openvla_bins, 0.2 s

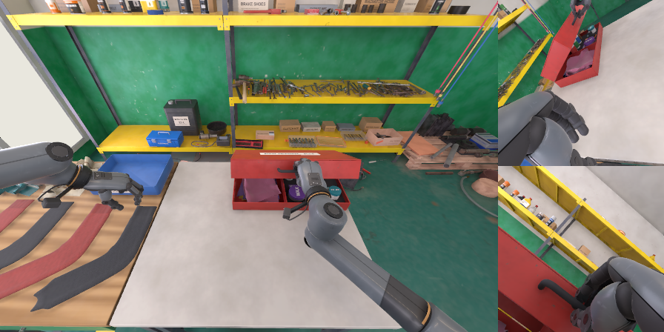R 168 21 636, 0 -1 100, -1 -100 -1, 0, tips 18 41 122, 24 57 124, 6 56 124, -14 43 56. L -384 118 591, 0 74 67, -84 36 -40, 30, tips 17 -23 124, 26 -70 124, 6 -70 124, -13 -40 67. Base. Head 0 42. Camera 1460, 0 -74 -67

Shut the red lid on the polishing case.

128 138 130 133 128 128 0 128 128 128 128 128 128 128 128 128 128 128 128 128 128 128 128 128 128 79 128 128 128 128 128 128 128 128 128 128 128 128 128 128 128 128 128
